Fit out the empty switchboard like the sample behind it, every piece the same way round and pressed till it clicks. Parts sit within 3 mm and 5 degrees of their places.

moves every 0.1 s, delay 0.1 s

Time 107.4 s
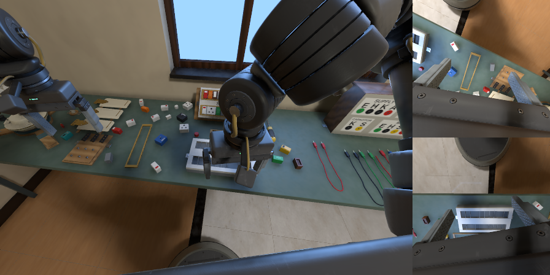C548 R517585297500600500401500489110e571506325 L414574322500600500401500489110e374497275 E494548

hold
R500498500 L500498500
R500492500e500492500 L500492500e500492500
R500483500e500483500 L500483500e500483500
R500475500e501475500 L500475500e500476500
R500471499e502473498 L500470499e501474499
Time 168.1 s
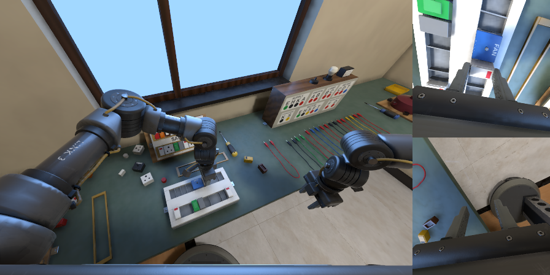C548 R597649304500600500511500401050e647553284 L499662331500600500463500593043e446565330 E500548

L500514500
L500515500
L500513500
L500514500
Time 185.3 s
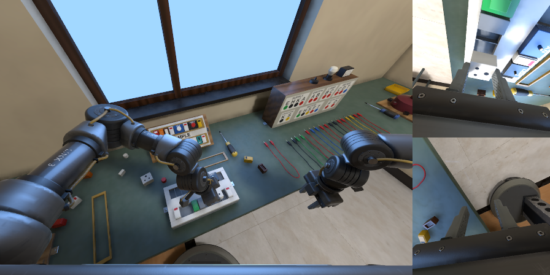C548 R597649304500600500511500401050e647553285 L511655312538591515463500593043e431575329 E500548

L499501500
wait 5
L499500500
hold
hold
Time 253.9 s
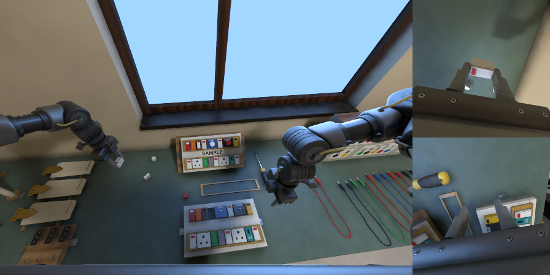C548 R567649307500600500511500401050e617554316 L398656349513599498520499598043e366559301 E500548

R531500509 L572501462499555499500e527494526
R517500506 L572501462499555500500e535495530
R506500503 L573500463500555500500e544498535
L572500464499554500500e553501536
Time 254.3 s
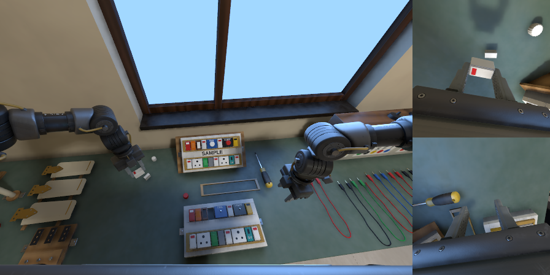C548 R578650311500600500511500401050e632553305 L426656335508599489581500559043e376558310 E500548

L572500464499554500500e560501535
L572499464499554499500e572501535
L572502463500554499500e580503531
L571500465500554500500
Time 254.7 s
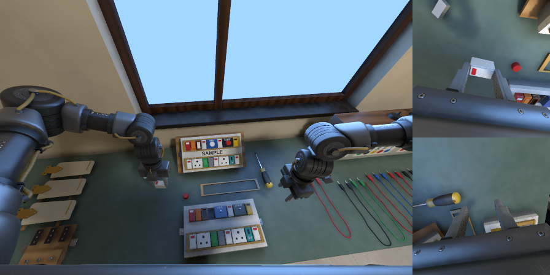C548 R578650311500600500511500401050e632553304 L454656321498599486599500489043e399558324 E500548

L572499465500554500500
L572499465500553500500
L571500466500553499500
R500500499 L568500467500551499500
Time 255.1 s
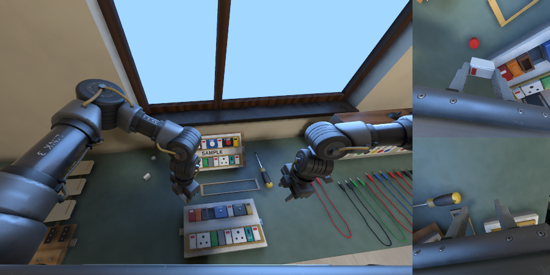C548 R578649311500600500511500401050e632553304 L482656308489599491567500426043e434559331 E500548

L558500472500543500500
L547500478500534500500
L530500486500523500500
L515500493500512499500
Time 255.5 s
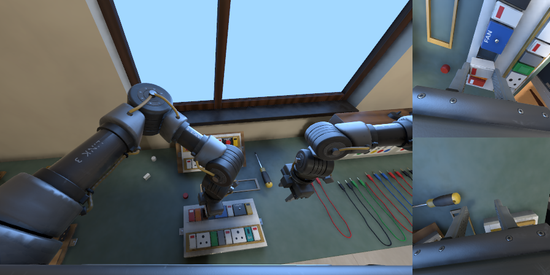C548 R578649311500600500511500401050e631553304 L503656298486599497518500402043e465559327 E500548

L504500498500504499500
hold
hold
L500500500500500500500
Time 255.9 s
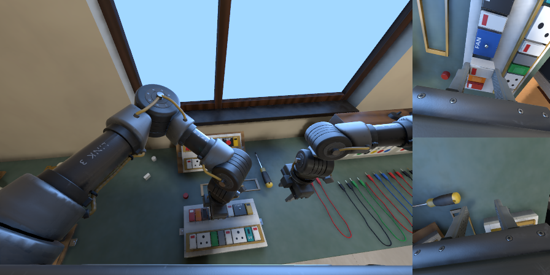C548 R579649311500600500511500401050e632553304 L506656296487599498511500401043e470559325 E500548

hold
L499503500500500500490
L498510500
L497515500
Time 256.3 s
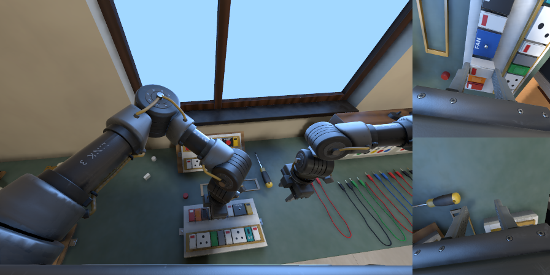C548 R578649311500600500511500401050e632553304 L505657296486599498511500401043e470559325 E500548

L498516500
L500514500
L500513500
L500513500e503506498
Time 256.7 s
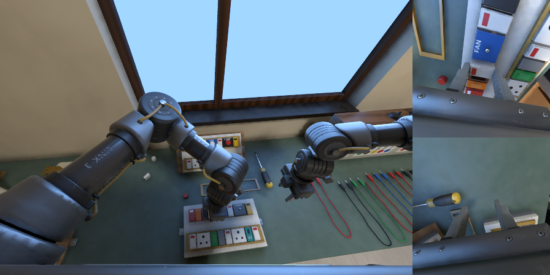C548 R578649311500600500511500401050e632553304 L505663296486599498511500401043e470564324 E500548

L500514500e505507497
L500512500e502508498
L500511500
L500512500
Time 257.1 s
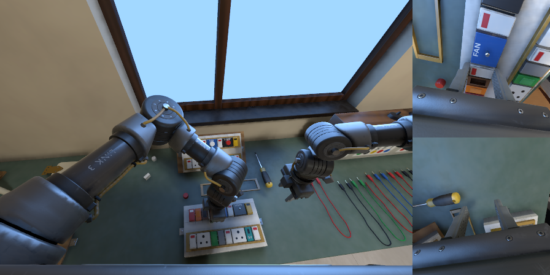C548 R579649311500600500511500401050e632553305 L505666297486599498511500401043e471566324 E500548

hold
hold
L500506500
L500501500500500500510
L500500500500500500507
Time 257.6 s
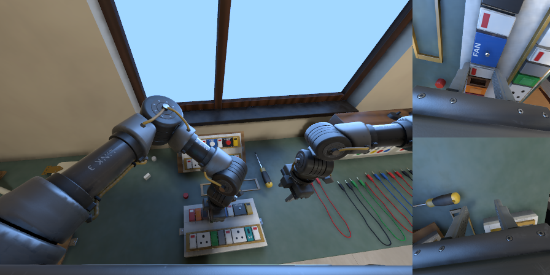C548 R579649311500600500511500401050e632553305 L505666297486599498511500401043e470566324 E500548

L500499500
hold
L500498500
L500495500
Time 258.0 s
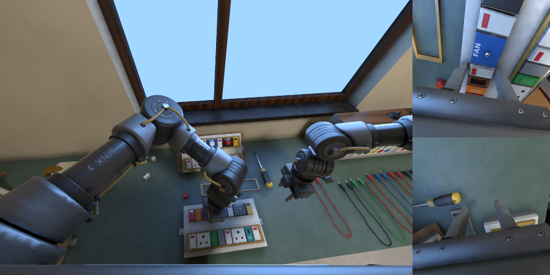C548 R578649311500600500511500401050e632553304 L505666296486599498511500401050e470565324 E500548

L500491501
L500486500
R499500500500500500526 L498484501500499500500
R497500501 L491487504500493500500
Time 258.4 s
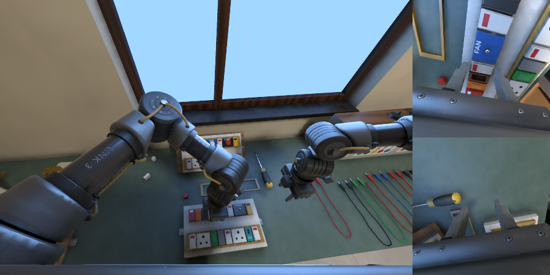C548 R578649311500600500511500401054e632553304 L505661296486599498512500401050e470562324 E500548

R492502503 L481494510500484499500
R478508508 L465500519500470498500
R462514514 L451501527501458497496
R444520520e446516540 L438501534502448497500
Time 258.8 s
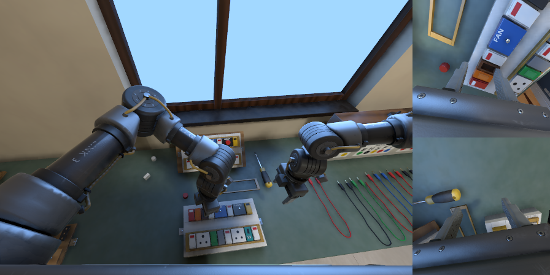C548 R573651313500600500511500401076e628554308 L495659302489599495538500408050e459561328 E500548

R432523524e432518542 L432500538502442497500
R425525525e425522538 L430500539502439498500
R425525525e425522530 L429500540503438499500
R436524521e435521520 L430501540504439500500
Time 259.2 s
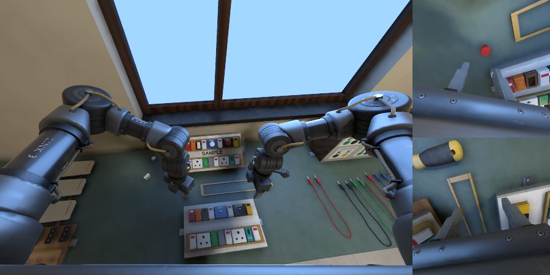C548 R544662323500600499511499401076e597564325 L467660318498600493595500470046e416562329 E500548

R450522518 L429500541504438500500
R469516511 L430501540504440501500e434495473
R484510506 L433503538503442501500
R495504502 L443510533503450502500
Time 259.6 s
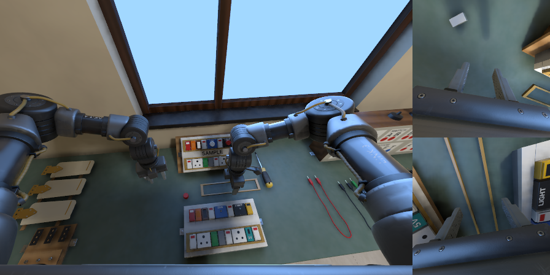C548 R530668328501600499511499401076e583568328 L443660332501600497591500541046e394561321 E500548

L455516526502461502500
L471517517501475502500
L484513509501487501500
R500500500 L495507503501495500500
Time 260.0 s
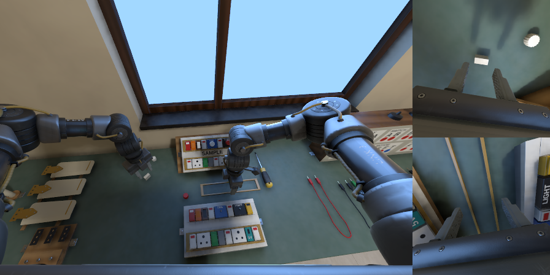C548 R529669328500600500511500401076e582569328 L426666341500600499561500579046e382565314 E500548

hold
hold
hold
hold
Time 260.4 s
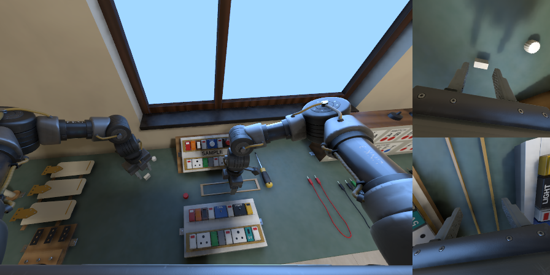C548 R529669328500600500511500401076e581569328 L426667341500600500560500580046e382565314 E500548

R500506500
R500512500
R500517500
R500517500
R501513500
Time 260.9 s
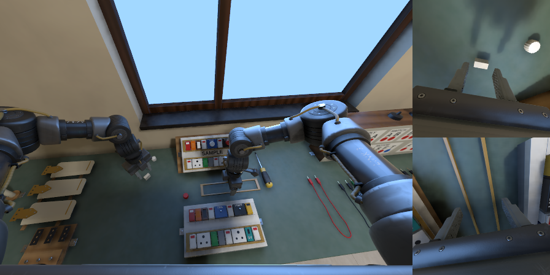C548 R529673328500600500511500401076e581572328 L426667341500600500560500580046e382565314 E500548

R500508500500500500477
hold
hold
R500500500
